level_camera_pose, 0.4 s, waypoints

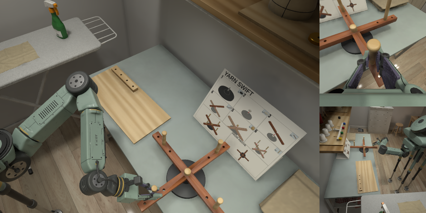R -16 864 252, 77 63 6, 10 -2 -99, 15. Base. Camera 983, 0 80 60, 100 0 0
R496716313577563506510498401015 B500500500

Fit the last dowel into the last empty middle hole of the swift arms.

R496719313575563483480498402000
